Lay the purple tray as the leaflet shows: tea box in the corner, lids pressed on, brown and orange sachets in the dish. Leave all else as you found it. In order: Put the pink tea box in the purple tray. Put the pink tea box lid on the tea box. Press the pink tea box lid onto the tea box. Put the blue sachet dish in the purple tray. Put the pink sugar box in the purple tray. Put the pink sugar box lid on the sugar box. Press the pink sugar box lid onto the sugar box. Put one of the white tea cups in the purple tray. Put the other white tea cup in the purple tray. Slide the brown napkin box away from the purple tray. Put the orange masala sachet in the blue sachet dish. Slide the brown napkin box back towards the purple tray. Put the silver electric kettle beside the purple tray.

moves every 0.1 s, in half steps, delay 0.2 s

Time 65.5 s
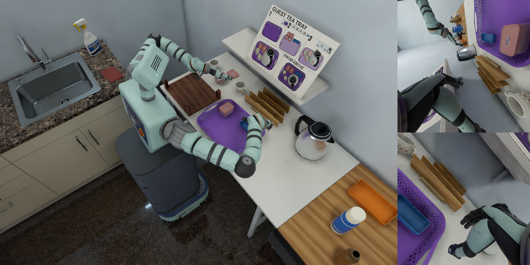C556 R566804451500600500581500558047t512509604i518569605m504569605e526745367 L515783543564562545431522569081t513515600i518408603m503405602e413737576

L385564535431418529500e434518503
L392552524444426527500e444510500
L403542517454436522500e451504498
L417534508466446519500e460506498
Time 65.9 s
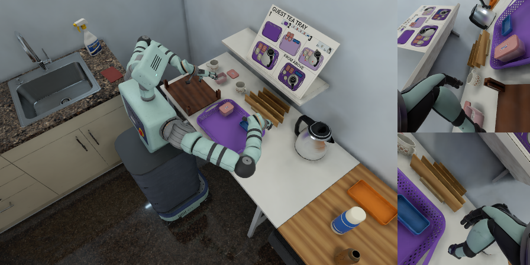C556 R566803451500600500581500558047t512509604i518569605m504569605e526745367 L488801552521595523403523496081t513515600i518407603m503405602e396743578

L433524506476456516500
L449516503483466512500
L465508500490478507500
L483502499495490506500
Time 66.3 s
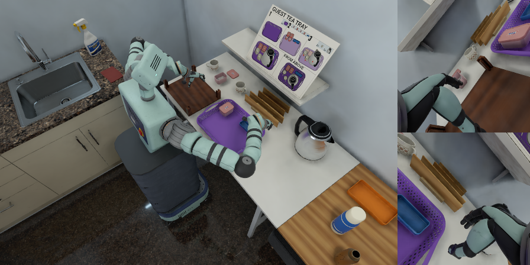C556 R566804451500600500581500558047t512509604i518569605m504569605e526745367 L470808554503600504410504456081t513515600i518407603m503405602e386743578

hold
hold
hold
hold
